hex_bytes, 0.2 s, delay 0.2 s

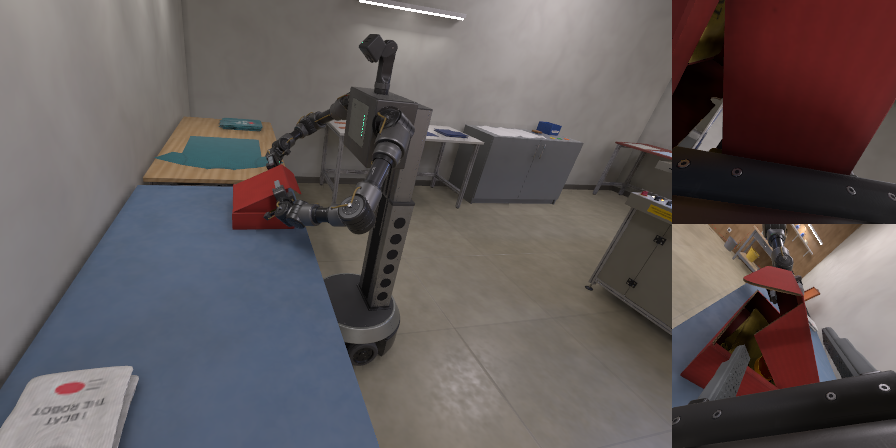R -225 574 1577, 19 6 -98, -46 -88 -14, 86. L -171 568 1348, -28 -7 96, -40 -90 -18, 60. Base. Camera 714, 6 46 88, 99 -12 0

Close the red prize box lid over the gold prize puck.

86E84D7D08956B88C727680080080080080080084F800800800
